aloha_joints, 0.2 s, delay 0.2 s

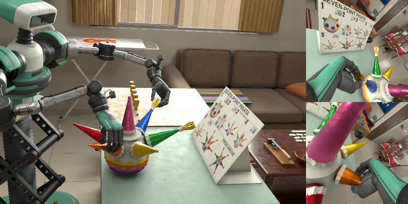R joints 78 53 -66 104 45 -91 55, 565 -268 159, -8 -17 -98, 96 -27 -3, 31, tips 12 22 124, 20 70 125, 5 68 125, -13 64 122, -27 65 110. L joints 89 48 -83 78 119 -42 54, 641 103 219, -11 -92 -38, -91 -6 42, 21, tips 14 -29 124, 20 -66 125, 4 -64 125, -13 -59 121, -28 -61 109. Torso joints 240. Base. Camera 977 -1318 801, -22 90 -37, 96 27 7
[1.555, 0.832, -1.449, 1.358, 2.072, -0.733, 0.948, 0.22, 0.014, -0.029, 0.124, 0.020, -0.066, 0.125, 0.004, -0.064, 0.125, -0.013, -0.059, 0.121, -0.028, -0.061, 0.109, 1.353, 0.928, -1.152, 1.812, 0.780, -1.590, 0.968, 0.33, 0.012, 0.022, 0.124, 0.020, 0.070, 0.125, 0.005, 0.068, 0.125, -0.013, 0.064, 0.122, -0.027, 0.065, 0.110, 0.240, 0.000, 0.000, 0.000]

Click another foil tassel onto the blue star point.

[1.553, 0.835, -1.433, 1.342, 2.088, -0.765, 0.924, 0.06, 0.019, -0.059, 0.113, 0.020, -0.045, 0.118, 0.004, -0.056, 0.122, -0.013, -0.059, 0.121, -0.028, -0.061, 0.109, 1.351, 0.936, -1.148, 1.820, 0.784, -1.589, 0.970, 0.17, 0.023, 0.054, 0.113, 0.020, 0.053, 0.120, 0.005, 0.057, 0.121, -0.012, 0.060, 0.120, -0.027, 0.064, 0.110, 0.240, 0.000, 0.000, 0.000]
